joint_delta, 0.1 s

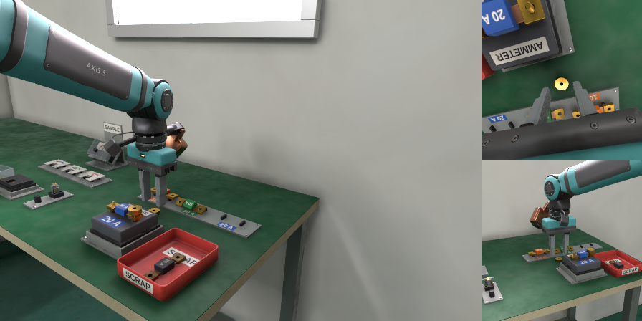R joints 2 12 97 0 70 17, 764 -25 44, 0 0 -100, 33 94 0, 39. Camera 163 -385 359, 92 24 -31, 27 -96 4

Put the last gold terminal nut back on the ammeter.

R500504513500483501500
